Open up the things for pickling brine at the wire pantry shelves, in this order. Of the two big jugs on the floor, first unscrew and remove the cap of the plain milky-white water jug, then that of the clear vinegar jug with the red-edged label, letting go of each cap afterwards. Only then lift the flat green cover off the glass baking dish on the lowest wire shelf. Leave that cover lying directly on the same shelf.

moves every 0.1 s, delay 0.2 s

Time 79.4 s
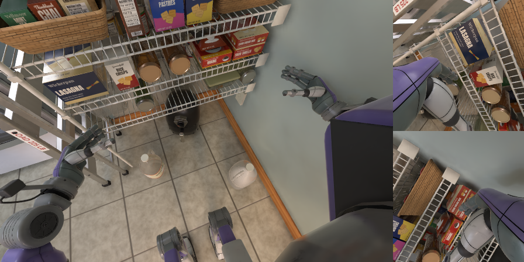C562 R572592341406498533533511594096t515488623i521606624m504606625r487607622e619563235 L438600297563509577572457446096t515512623i521394624m504394625r487393622e443594174

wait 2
Ri501500500r500489501
Ri502500500m501500500r500458494
Ri502500500m502500500r502437467
Rm502500500r503450448
Rr502479458
Rr501497480
Rr500499493
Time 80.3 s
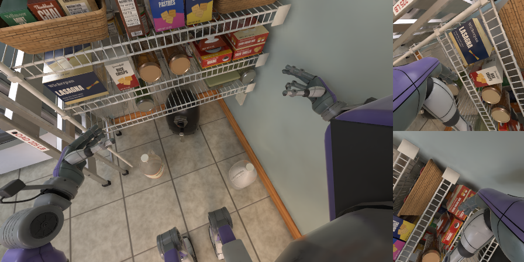C562 R572592341406498533533511594096t515488623i523605624m506606625r490540580e619563235 L438600297563509577572457446096t515512623i521394624m504394625r487393622e443594174

Rr500500495
hold
Li501500500r500511501
Li502500500m501500500r500542494
Li502500500m502500500r502563467
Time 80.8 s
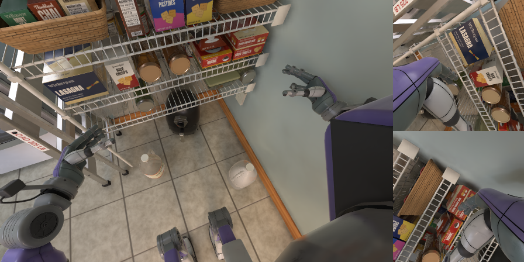C562 R572592341406498533533511594096t515488623i523606624m506606625r490540566e619563235 L438600297563509577572457446096t515512623i521394624m504394625r487394622e443594174

Lr503550448
Lr502522457
Lr501502478
Lr500500492
Ri500498501 Li500502501r500500496
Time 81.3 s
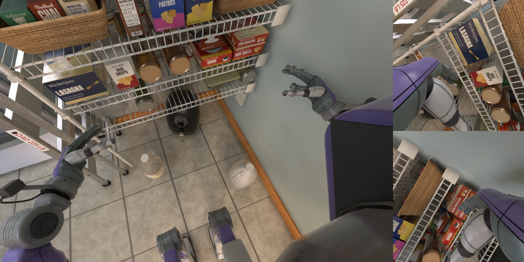C562 R572592341406498533533511594096t515488623i523606624m506606625r490540566e619563235 L438600297563509577572457446096t515512623i523394624m506394625r490460572e443594174

R500504498498502496500t500506501i500491501m500494500 L507501502502503501500t500495501i500508501m500505500
R499510494495506490500t500511501i500486501m500488500 L518501505506507503500
R498517489492511483500t500512501i501488500m500488500 L531502509511512506500t500496501m500505500
R497524485489516476500t500512500i501492500m500488500 L544503512516518508500t500493501i501504500m500505500
R497526484488517474500t500505500m500495500 L546503512516519508500t500494500i501505500m500505500
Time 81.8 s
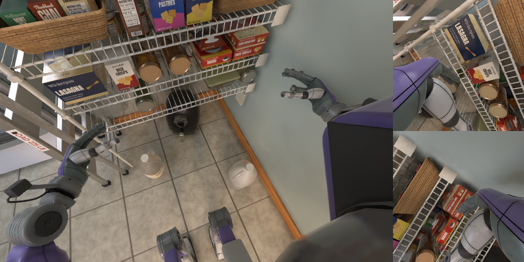C562 R572596339409510539540511591084t515496624i523593626m506597625r490540566e619562230 L444600299568506573569463438092t515508624i523402625m506398625r490460566e437592175

R497523487489514477500t500505500m500495500 L538505510513515507500i500505500m500505500
R498521489490512480500t500505500i499498500m500498500r500500499 L533505509511514507500t500497500i500505500m500505500e448478547
R497523488489514478500t500513500i499495500m500495500r500500497e487518496 L536504510513515508500t500495500i500505500m500505500
R496528486488517474500t500503500i500499500m500498500r500501500e481527501 L545503512516518508500t500495500i500505500m500505500
R495530486487518472500t500497500i500501500m501500500r500500501e474537508 L550503513517521509500t500496500i500505500m500505500
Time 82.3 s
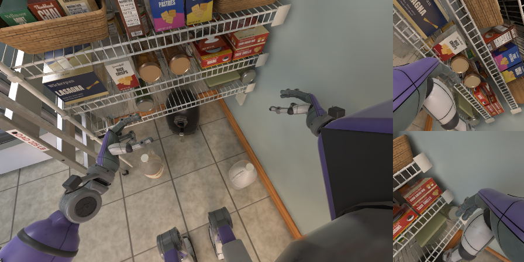C562 R572611332437555555568504573066t515507624i524587626m506588625r490540566e612568221 L467602304587501550550492414078t515501624i524410625m506406625r490460566e408583197

R495532486486519471500m500501500e466544514 L553503514517522510500t500495500i500505500m501505500
R495528488487516475500m500501500e465539516 L546503512515519509500t500495500i500505500m501505500
R495522491490512480500e469530515 L536501509512515508500i500505500m500505500
R497514495494507488500 L522500506507509505500t500496500i500505500m500505500
R499506498497503495500 Lt500496500i500505500m500505500
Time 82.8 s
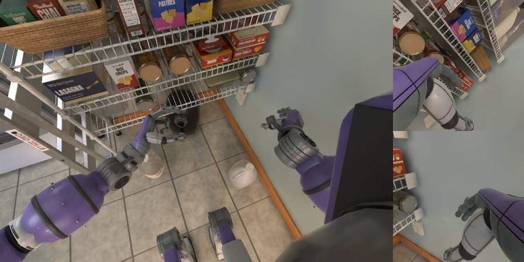C562 R571627325490586550584480550065t515507624i523587626m506587625r490540566e596587226 L493604310598506517515526405062t515493624i524418625m507414625r490460566e408581228

Lt500496500i500505500m500505500
L500500500t500496500i500505500m500505500
Lt500496500i500505500m500505500
L501500500500501500500t500496500i500505500m500505500
R500502500 L500502500t500496500i500505500m500505500
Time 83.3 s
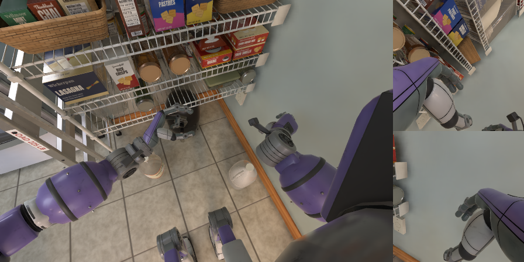C562 R571629324499588547585475547065t515507624i523587626m506587625r490540566e594589228 L497604311599508513510530405048t515487624i524425625m506422625r490460566e409581230

R500506499e500505500 L500506500500500500500t500495500i500505500m500505500e501507499
R500511499e500509500 L500510500t500495500i500505500m500505500e501513497
R500514500e500513500 L500514500t500495500i500505500m500505500e500517498
R500517500e500515501 L500517500t500495500i500505500m500505500e500519499
R500521500e499518500 L500522500t500495500i500505500m500505500e500522499
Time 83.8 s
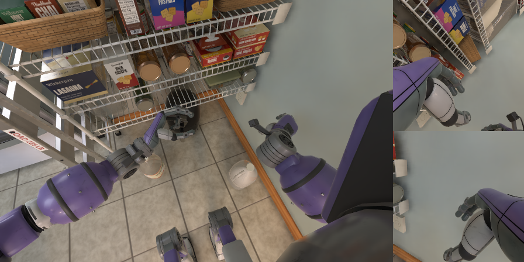C562 R571630323499588547585476547065t515507624i523587626m506587625r490540566e594590227 L497604310599508512509530405034t515480624i524433625m506430625r490460566e410583230

R500523500e498519500 L500523500t500495500i500506500m500505500e501522500
R500526500499500500500e498519500 L500526500t500495500i500506500m500505500e501523500
R500524500e499518501 L500524500t500495500i500506500m500505500e501523500
R500521500e500518501 L500521500499500500500t500495500i500506500m500505500e500522500
R500520500e500518500 L500521500t500495500i500506500m500505500e499522500
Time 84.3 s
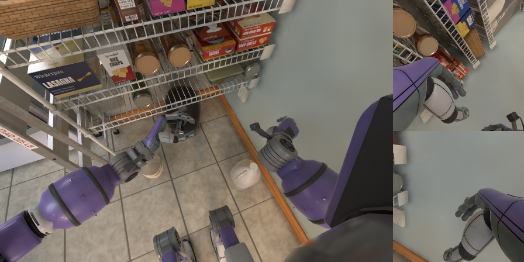C562 R572632321499589546585476547065t515507624i523587626m506587625r490540566e594589224 L498607307599508512509530405018t515473625i524442626m506438625r490460566e411584227

R500521500e500518500 L500521500t499495500i500505500m500505500e499522501
R500519500e500517501 L500519500t499495500m500505500e498521501
R500520500e500518501 L500520500t500494500m500505500e499522500
R500520500e500519501 L500520500t500494500m500505500e498523500
R500520500e500519500 L500520500t500494500e498523501
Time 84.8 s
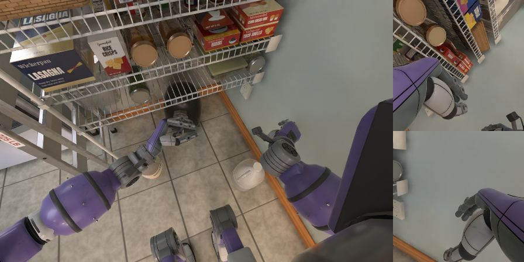C562 R573632318499589546585476547065t515507624i523587626m506587625r490540566e595587222 L499607304599508512509529405003t515465625i524449626m506446626r490460566e411585224

R500520500e500518501 L500520501t500494500e498523501
R500520500e500519501 L500521500t501494498i499503499m500503499r500500499e498524500
R500521500e500519501 L500521500t501490496i498505498m499505497r500499498e498524500
R500521500e500519501 L499520500t501493497i499504498m499504498r500500497e498524500
R500521500e500519501 L499521500t500496499i500502499m500502499r500500497e498524501
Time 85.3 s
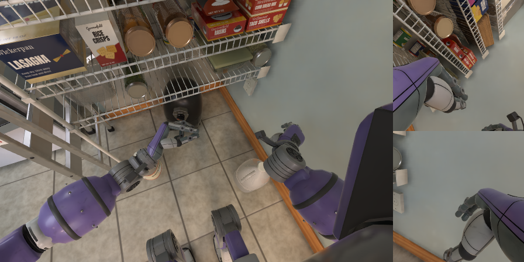C562 R575631314499589546585476547065t515507624i523587626m506587625r490540566e597585218 L501605301599508512509529405000t515459625i524450626m507450626r490460566e412585221

R500519500e500518501 L500520500r500500497e497523501
R500521500e500519501 L500521500r500500497e498524501
R500519501e500518501 L500519501t500497499i499502499r500499498e498524501
R500519501e500518501 L500519500r500499500e498523501
R500520500e500518501 L500520500e498523501
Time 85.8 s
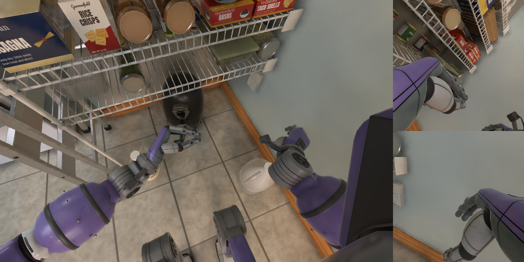C562 R576629310499589546585476547065t515507624i523587626m506587625r490540566e598582215 L502604297599508512509529405000t515459624i524450625m507450625r490460561e412585217

R500520500e500518501 L500520500r500500501e498524501
R500520500e500518501 L500520500t501496499e498524500
R500520500e499517501 L500520500e498523501
R500519501e499516500 L500518500e498521501
R500518500e499516501 L500518500r500500499e498521501
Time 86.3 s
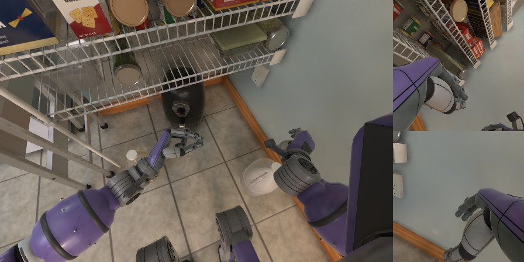C562 R578627306499589546585476547065t515507624i523587626m506587625r490540566e600579211 L504602293599508512509529405000t515459624i524450625m507450625r490459561e412585213

R500519500501500500500e500516500 L500519500501500500500e499521501
R500520500e499515501 L500519500e499520501
R500519500e499514501 L500518500e499518501
R500514500e500512501 L500514500e499516500
R500509500e500509500 L500510500e500511500
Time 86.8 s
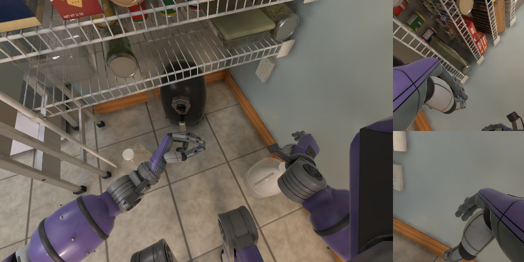C562 R579627303499588547585475547065t515507624i523587626m506587625r490540566e601576208 L505601290599508512509530405000t515459624i524450625m507450625r490459560e412585211

R500506500e499505500 L500506500e500505500
R500504500e499502500 L500503500e501502500
Le501500500
L500501500
hold
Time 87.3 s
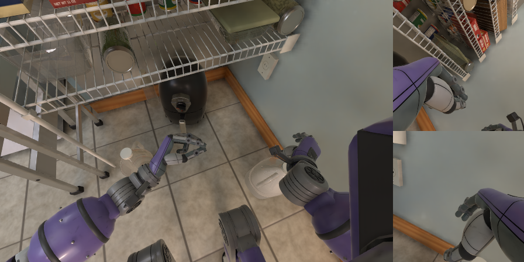C562 R579627302499588547585475547065t515507624i523587626m506587625r490540566e601575207 L505601289599508512509530405000t515459624i524450625m507450625r490459560e413584210

hold
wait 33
R501501495497503501500 L508509500497500501500
R503502491493507502500 L517519501492501503500
R506503487489510503500 L526529503487502505500
R507505483485513503500e493509504 L532536504484502507500
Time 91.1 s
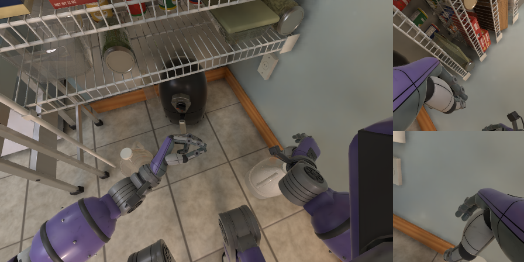C562 R580627301500590544586478545065t515507624i523587626m506587625r490540566e600576207 L508604289599510511508527404000t515459624i524450625m507450625r490459560e415586211

R508505481484514503500e491511506 L535539504483502508500
R507505481484514503500e491512506 L536540504483503508500
R507505481484514503500e490512508 L535539504483503508500
R507505482484513503500 L535540504482502508500
R507505486487511503500 L535540504483502508500
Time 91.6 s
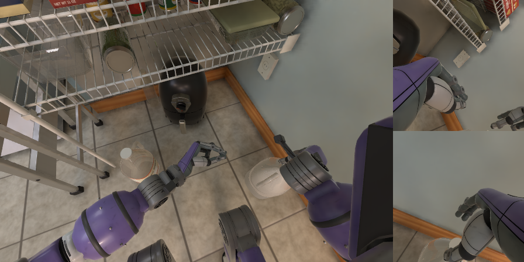C562 R584630290502598518596493526065t515507624i523587626m506587625r490540566e595581210 L526625291597524501502497400000t515459624i524450625m507450625r490459560e428593221

R505504490491508502500 L535540505483503508500
R503502495495504501500 L536540505483503508500
R501500498498501500500 L534538504484502507500
L529532503486502506500
L519523503490501505500
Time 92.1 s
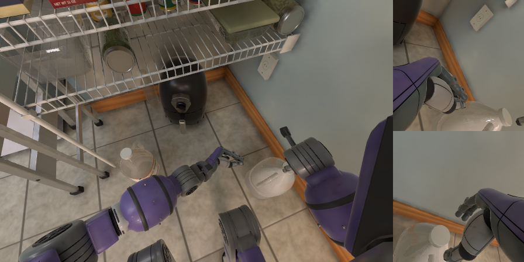C562 R586632284499600501599501512065t515507624i523587626m506587625r490540566e593584212 L545648293593534486499465406000t515459624i524450625m507450625r490459560e448594238

L509512502495500504500
hold
hold
hold
hold
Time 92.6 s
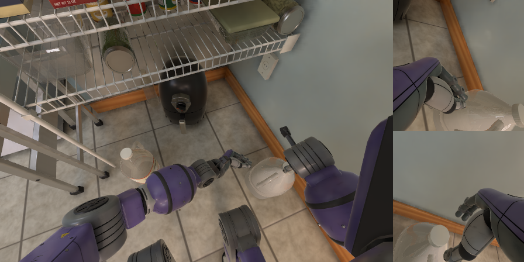C562 R586632284500600500599500512065t515507624i523587626m506587625r490540566e593584212 L552656293591538481500454411000t515459624i524450625m507450625r490459560e455592244

hold
L501500500r500500501
hold
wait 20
R499516507t500504500i500497500m500496500 L504502500
R499530512 L508505499
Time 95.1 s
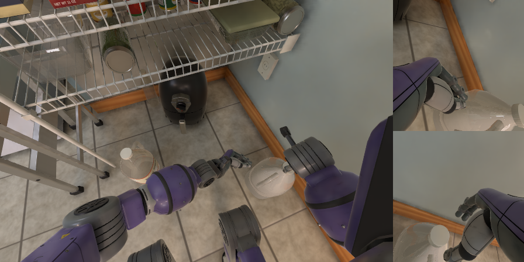C562 R586632284500600500599500512065t515507624i523587626m506587625r490540566e593584212 L552656293591538481501454411000t515459624i524450625m507450625r490459561e455592244

R499530509t500504500i500499500m500498500e495507510 L513509499
R500522503500500500500t501513499i500495500m500494499r500500498 L517511498
R500513501t500502500i500499500m500498500r501500500 L519513498500501500500
Rt500497500m500501500r500500501 L518512498
Rt499493500r500500501 L514509499
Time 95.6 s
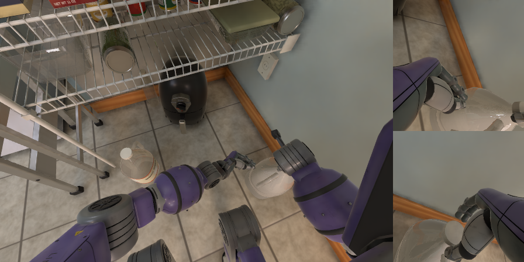C562 R586644287500600500599500512051t516516624i523582626m506581625r490540565e590587215 L559660292591537480500454411000t515459624i524450625m507450625r490459561e466590247

Rt500496500 L510507499
hold
L501501501
hold
hold
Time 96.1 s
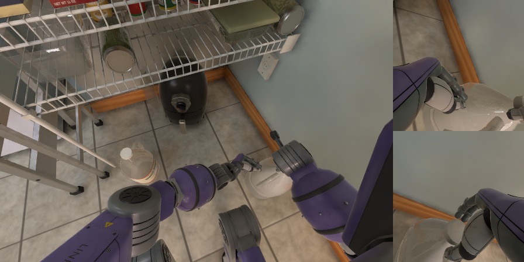C562 R586645287500600500599500512059t515510624i523583626m506584625r490540566e590587215 L565664292591537480500454411000t515459624i524450625m507450625r490459561e474588249

hold
Rt500504500i500498500m500497500
Rt500506500i500496500m500495500
Ri500496500m500495500
Rt500504500i500495500m500495500
Rt500504500i500495500m500495500
Rt500504500i500494500m500495500
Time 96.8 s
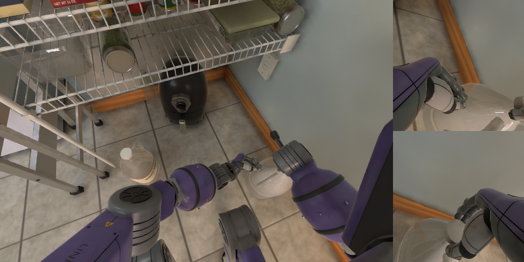C562 R586645287500600500599500512048t515516624i523579626m506578625r490540566e590587215 L565664292591537480500454411000t515459624i524450625m507450625r490459561e474588249

Rt500504500i500494500m500495500
Rt500499500i500494500m500495500
Ri500497500m500495500
Rt500506499i500496499m500498499
Rt501520496i499490497m500493497r500500498
Rt502531492i499484496m500487495r500500497
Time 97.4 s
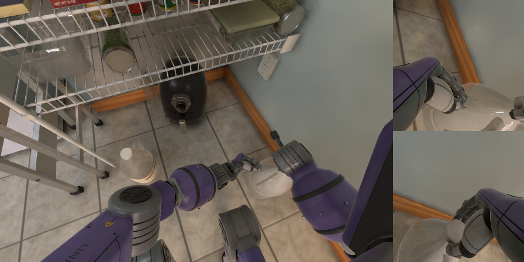C562 R586645287500600500599500512039t515518624i524572626m506571625r490540566e590587215 L565664292591538480500454411000t515459624i524450625m507450625r490459561e474588249

R500500500t503534490i498482495m499485494r500500497
Ri498481495m499484495r500500497
Rt504534489m499484494r500500497
Rr500500497
Rt504531491i498483495m500486495r500500497
Rt503524494i498486497m500489497r500501497
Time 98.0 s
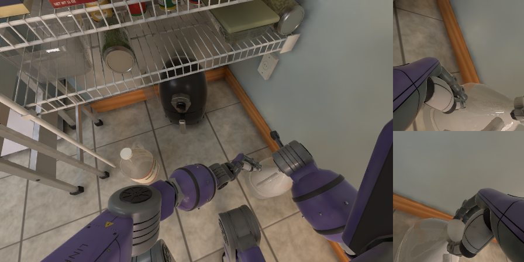C562 R586645287500600500599500512035t515520624i524571625m506570625r490540561e590587215 L565664292591538480500454411000t515459624i524450625m507450625r490459561e474588249

Rr500501497
R500502500 L504503498
R500504500i498486496m500489496r500501499 L508507497
R500506500500499500500t503527493i498485496m500488496 L508507498
R500508500500497500500t504530491i498483495m500486495r500501499 L507505498t501488496i498506498m499506497
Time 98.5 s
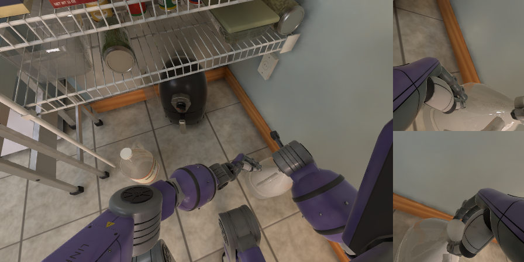C562 R586645287500600500599500512036t515519624i524571626m506570625r490541557e590587215 L566665292591537480500454411000t515458624i524450625m507450625r490459561e477587249

R499507500499490500500t505533489i498481494m499484494r500501499 L506504497t502476488i496513494m498512492r500500499
R498507501499482501500t505534489 L505502497t504467481i495518491m498516489r500499498
R497507501500477501500e523481495 Lt504470483i495517492m498515491r500499497
R497506501500475501500t501532490e526478497 Lt504468481i495519491m497515491
R496507500499481501500i498478494 L503501498i495520490m498515491r500499497
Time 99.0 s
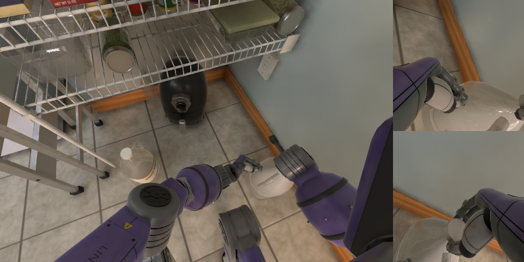C562 R587645288501600500595499530035t518521624i523572625m505570625r490543556e597582213 L567667292591537480500454411000t516454623i523449625m507452623r490458560e482586249

Rt496531490i498477494 Li495519490
Rt497532490i499479495m501486495 Lt504473485i496517492m499513493
Lt503474486i495515493m499512493
hold
R498506499500489501500
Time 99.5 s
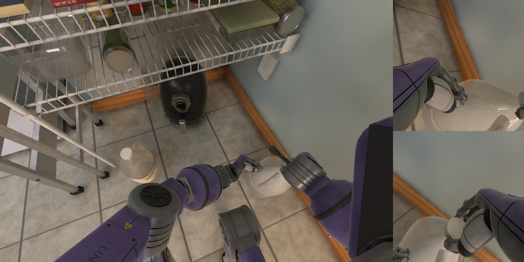C562 R587645288501600500587499548034t522523624i523574626m504569624r490543556e602577213 L567667292590538480500454411000t515453623i523449626m506453624r490457556e482586249

R500506500500477501500 L503499498t503479488i494513494m500509494
R500506500499479501500
Lt503483489i494512494m500506497
R497506499t490530490 Lt504479487i494513493m499507496
Lt504479486i494514492
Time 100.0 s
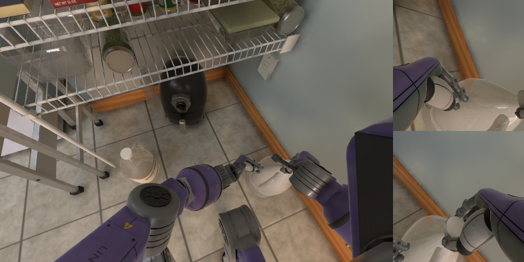C562 R587645288501600500575499567032t527524623i524574626m504568624r490543556e608570212 L567667292591538480500454411000t516445619i525454624m505459619r490457556e481586249

R497506499499498501500 Lt505480487i496515492
R499506499499489501500t489530490 Lt504486491i497511494m499502498r500499498
R501506499499477501500 L503500498t503493496i498506498m499498500
R500506499499480501500 Lt503499500i501504499m500495502r500499498
R499506498499490500500t487530490i498478494m502488496 Lt503507503i504500501m500490505r500499498
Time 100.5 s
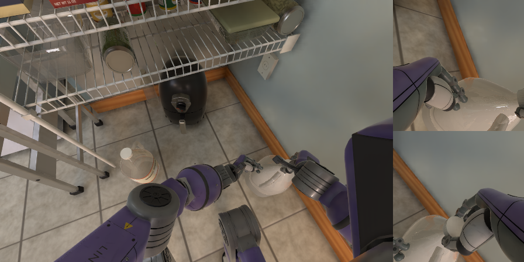C562 R587645289500600501567499574032t527524623i524574626m504568624r490543556e612566213 L567667292591538480500454411000t514446619i520454624m505461618r490456555e482586249

R499506498 Lt501512504i502497501m500489505r500500499
Lr500501502
Rt486530489 Li501498501m499491505r500502504
R499506499499489501500e510489508 Lt499511504i502498501r500502505
R500506500499477500500e519476513 Lt499511503i502497501
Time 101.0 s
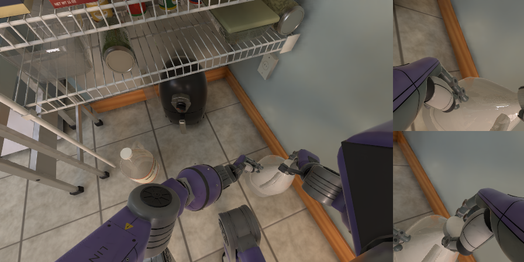C562 R588645289500600500558499582033t527523624i524574626m505568624r490543556e614563214 L567667292591538480500454411000t515446619i525453624m505458618r490457555e482586249

R501506499499479500500e515479510 L503500499t498511503r500500502
Rt495532490i497481496m501485495e506492506 L503500499t498510503
Rt500532490m500483495 Li502497501m498490506r500500501
Rt503532490 Lt497510503m498490506
R502506497499499500500
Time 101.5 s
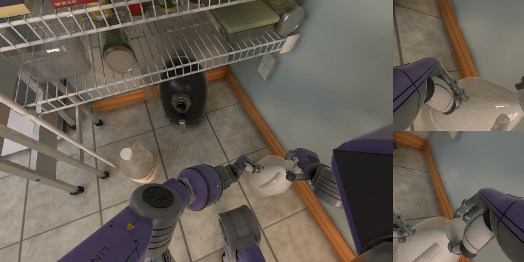C562 R587645290500600501536499593035t514522624i526572626m506571625r490543556e620556219 L567667292591537480500454411000t515448619i526453625m505459618r490458559e482586249

R501507498499490500500t504533489i496482495m500483494 Li502497501
R501507499499478500500 L503500498t497510503
R501506499499470500500t504533489
R501506499499467500500 Lt496510502i502496501
R501505499499468500500t504533489m501485495
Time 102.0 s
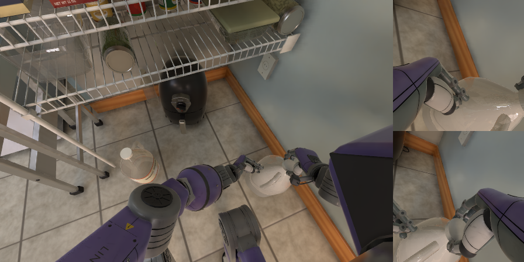C562 R587645290500600501514499599035t516521624i525571626m505570624r490543556e624548224 L567667292591538480500454411000t516449618i526453625m505458618r490458560e482586249

R500505499499469500500 L503500499i503496501m498490506
R500503498499478500500
R500499498t504533489 L502499499t495509503
R500499498500498501500 L501498499
R499500499500499501500 Lt495510502
